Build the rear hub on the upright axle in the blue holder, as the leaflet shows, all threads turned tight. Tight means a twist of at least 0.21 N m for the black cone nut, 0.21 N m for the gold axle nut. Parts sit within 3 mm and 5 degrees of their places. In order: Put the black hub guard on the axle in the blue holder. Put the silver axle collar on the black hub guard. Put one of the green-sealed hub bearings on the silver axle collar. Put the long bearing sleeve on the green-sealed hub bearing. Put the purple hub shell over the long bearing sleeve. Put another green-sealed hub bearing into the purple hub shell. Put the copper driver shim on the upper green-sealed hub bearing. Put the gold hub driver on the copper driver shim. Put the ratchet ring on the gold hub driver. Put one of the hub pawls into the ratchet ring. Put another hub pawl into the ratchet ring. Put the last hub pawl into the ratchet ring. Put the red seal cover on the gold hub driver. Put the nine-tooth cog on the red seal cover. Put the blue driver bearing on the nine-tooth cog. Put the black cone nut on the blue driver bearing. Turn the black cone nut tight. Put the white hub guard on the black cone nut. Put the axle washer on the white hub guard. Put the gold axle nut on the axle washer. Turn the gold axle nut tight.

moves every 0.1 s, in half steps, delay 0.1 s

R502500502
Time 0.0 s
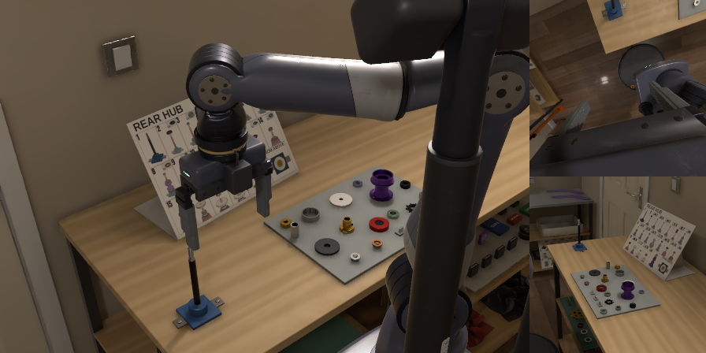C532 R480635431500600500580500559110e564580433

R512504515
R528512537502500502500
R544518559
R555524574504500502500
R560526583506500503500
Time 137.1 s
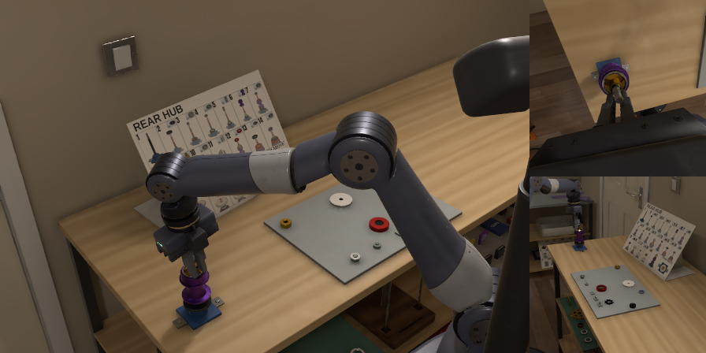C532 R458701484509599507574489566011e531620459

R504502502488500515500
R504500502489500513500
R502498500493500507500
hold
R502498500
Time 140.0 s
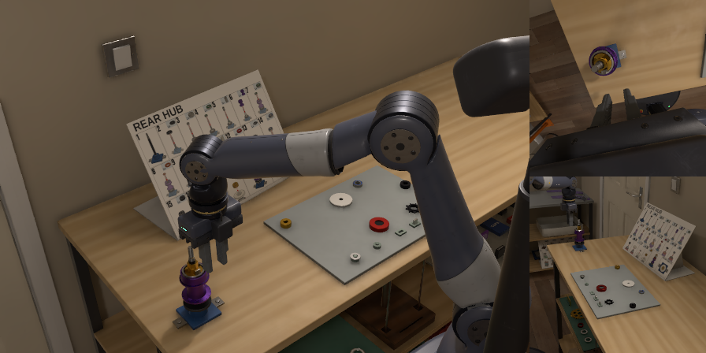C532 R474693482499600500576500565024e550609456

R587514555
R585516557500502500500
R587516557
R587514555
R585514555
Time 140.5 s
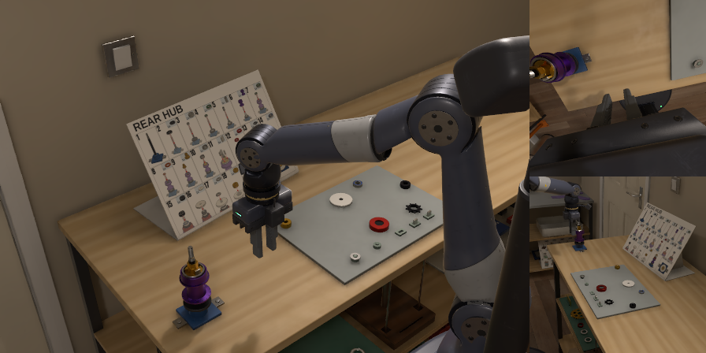C532 R497697497500600499577501564024e563605458

R585516557502502498500
R585516557
R585516555
R585516555500502500500
R585516557
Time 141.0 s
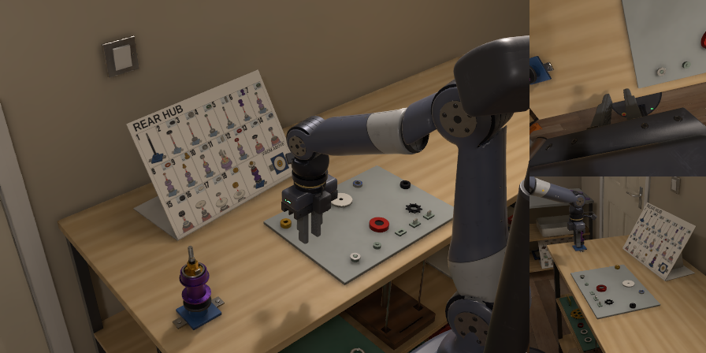C532 R520702512500600500578501563024e571603459

R585516557
R585516557
R585516557
R585516557502502498500
R585516557
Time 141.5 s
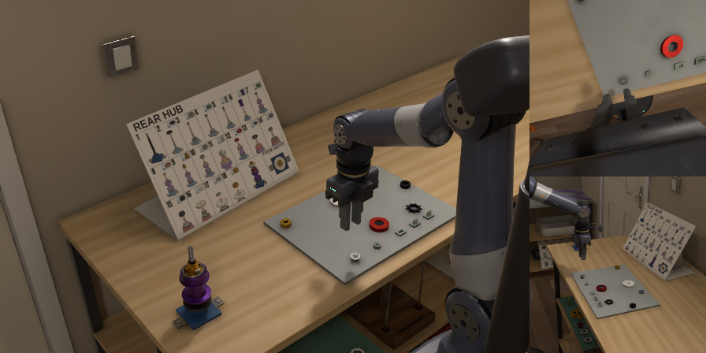C532 R541706526499600499578501563024e575604464

R585516557
R585516557
R583516557500502500500
R585518557
R585518557
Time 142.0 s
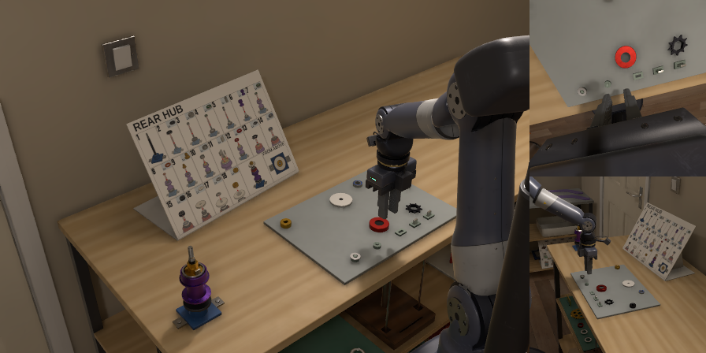C532 R567711543499600499579501561024e579606474

R581520555
R564528543
R540534526502502498500
R519530514
hold
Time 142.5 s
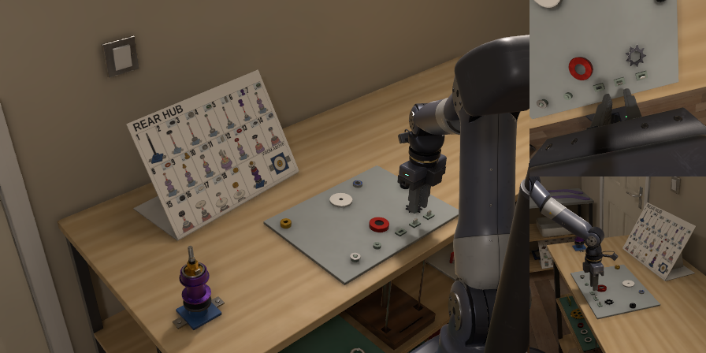C532 R581718552499600500579500561024e583610485

R500502500
hold
hold
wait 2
R498500500
hold
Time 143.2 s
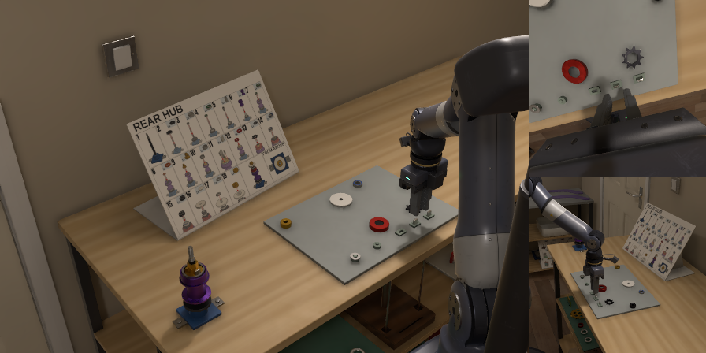C532 R581719553500600500579500561024e583610485

R498498498
hold
hold
R500518500
R500534500
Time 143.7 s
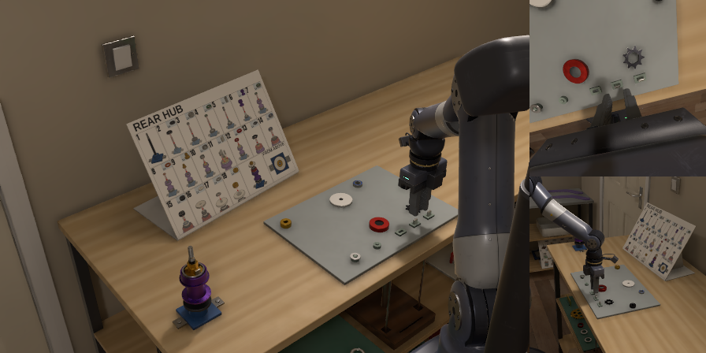C532 R580722553500600500579500561024e583611486

R500534498
R500524498
R502518498
R502512500
R500506500
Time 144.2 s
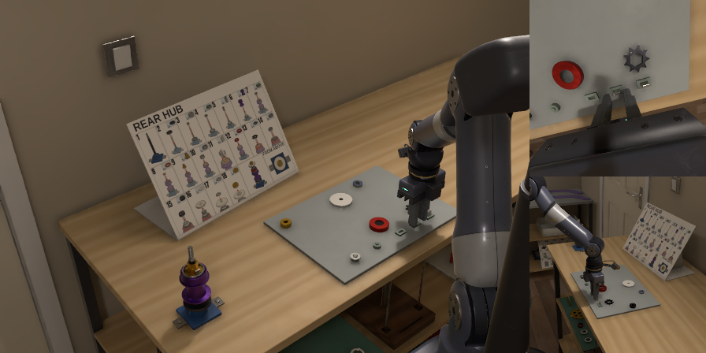C532 R581727553500600500579500561024e583613489

hold
R500498498
R500498498500500500476
hold
hold
hold
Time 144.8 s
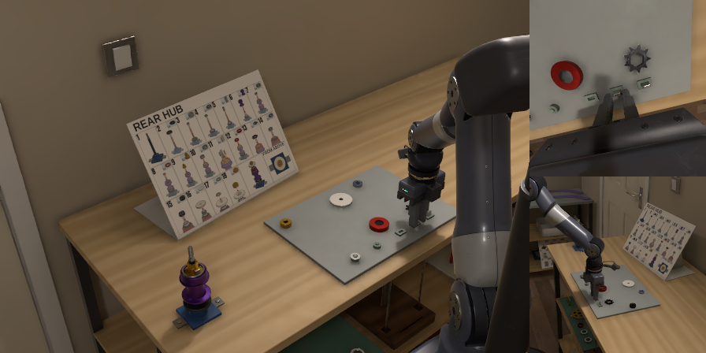C532 R581727552500600500579500561012e583613490

hold
hold
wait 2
R500478500
R496458498500498500500
R473456485500486500500
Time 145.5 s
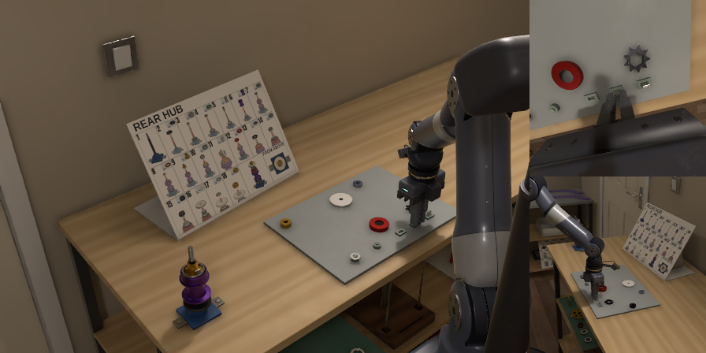C532 R580724553500600500579500561011e583611487

R448466475500474500500
R435480467500466500500
R429490465498464500500
R427494464498464500500
R427496464500464502500
